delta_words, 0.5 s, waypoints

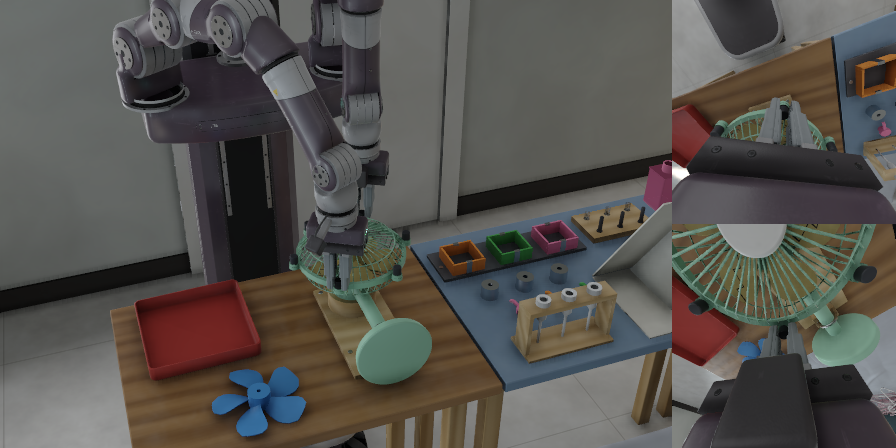R -21 903 1156, -1 100 0, 98 1 -21, 14. L 26 902 1375, 0 100 2, 98 1 -21, 14. Base. Camera 1792, -2 56 83, 100 3 0

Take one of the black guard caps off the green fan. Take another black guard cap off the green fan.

R left 45 up 9 near 22 tipaway 0 close 14 L right 7 up 22 away 4 tipnear 1 cw 2 close 14 B500500500
